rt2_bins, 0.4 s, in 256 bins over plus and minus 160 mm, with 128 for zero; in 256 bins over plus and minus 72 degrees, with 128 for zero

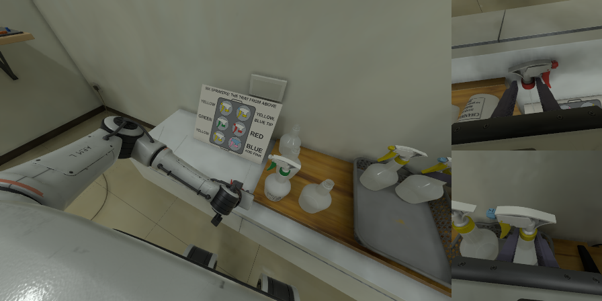R 656 -596 540, 78 -12 -61, -16 -99 -2, 36. L 450 62 405, 57 -8 -82, 14 99 0, 44. Base. Camera 145 25 995, 63 21 -74, 32 -95 0

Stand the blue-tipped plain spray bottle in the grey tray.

0 128 128 124 128 128 128 195 131 128 123 128 128 128 167 128 128 128
